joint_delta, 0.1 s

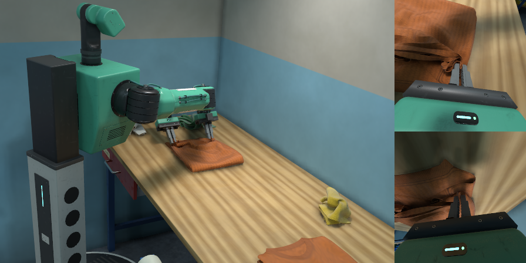R joints 81 -2 -105 39 82 -99 -24, 716 -92 837, -16 -46 -88, 92 -39 4, 6. L joints 50 28 -63 90 98 -72 -68, 534 -5 836, -30 -68 -67, -91 41 0, 6. Torso joints 629. Base. Camera -991 -1296 1696, 74 56 -37, 62 -78 6

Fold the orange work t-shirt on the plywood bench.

R500499500497500500498506 L500501501500501499499506 B500500500
